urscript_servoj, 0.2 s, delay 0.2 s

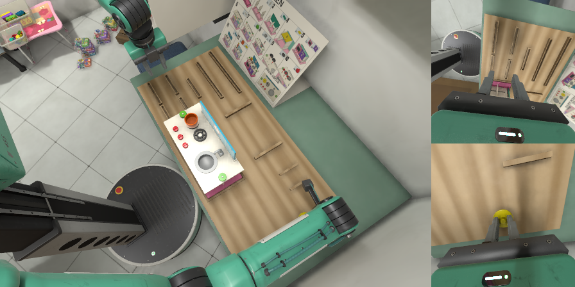R joints 15 23 -4 61 24 -77 86, 541 -467 839, 0 0 -100, 100 -7 0, 18. L joints 58 46 -97 116 55 -74 -18, 422 185 1019, 0 0 -100, 100 -8 0, 40. Torso joints 940. Base. Camera 320 -348 1620, 16 32 -93, 81 -58 -6
servoj([0.2650, 0.4075, -0.0636, 1.0611, 0.4243, -1.3403, 1.4967]) # right
rq_move(213) # right
servoj([1.0087, 0.8004, -1.6933, 2.0177, 0.9631, -1.2905, -0.3157]) # left
rq_move(163) # left
set_torso([0.940])
set_base([0.000, 0.000, 0.0000])

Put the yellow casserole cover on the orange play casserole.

servoj([0.2551, 0.4134, -0.0587, 1.1019, 0.4261, -1.3702, 1.5073]) # right
rq_move(255) # right
set_base([0.000, 0.000, 0.0002])
